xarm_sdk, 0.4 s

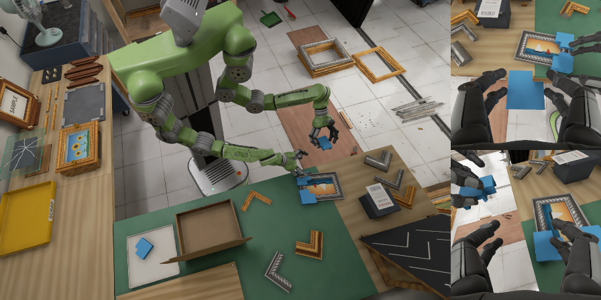R 512 307 95, 37 73 -57, 86 -50 -10, 85, tips 18 -51 146, 18 51 147, -18 52 147, -18 -51 147. L 481 445 143, 66 -17 -73, -27 -96 -1, 66, tips 18 41 146, 18 -40 147, -18 -41 146, -18 41 146. Base. Camera 716 -197 1162, -42 17 -89, 52 85 -8
right.set_servo_cartesian([512.1, 306.7, 94.9, -170.4, -54.6, 51.8])
right.set_gripper_position(575)
right.move_thumb(18.4, -50.6, 146.4)
right.move_index(18.4, 50.8, 146.7)
right.move_middle(-18.4, 52.0, 146.9)
right.move_ring(-18.4, -51.1, 146.8)
left.set_servo_cartesian([481.2, 445.5, 143.4, -179.3, -42.8, -15.9])
left.set_gripper_position(442)
left.move_thumb(18.4, 41.1, 146.4)
left.move_index(18.4, -40.5, 146.7)
left.move_middle(-18.4, -40.7, 146.0)
left.move_ring(-18.4, 41.1, 146.4)
base.move(0.0, 0.0, 0.0)

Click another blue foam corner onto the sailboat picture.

right.set_servo_cartesian([525.3, 214.6, 137.8, -171.9, -52.1, 53.4])
right.set_gripper_position(576)
right.move_thumb(18.4, -50.7, 146.3)
right.move_index(18.4, 50.8, 146.5)
right.move_middle(-18.4, 51.8, 146.9)
right.move_ring(-18.4, -50.8, 146.8)
left.set_servo_cartesian([507.0, 453.2, 139.3, -179.6, -42.7, -16.6])
left.set_gripper_position(444)
left.move_thumb(18.4, 42.0, 146.6)
left.move_index(18.4, -40.8, 146.7)
left.move_middle(-18.4, -39.7, 147.0)
left.move_ring(-18.4, 39.3, 146.2)
base.move(-0.1, 0.1, 0.0)
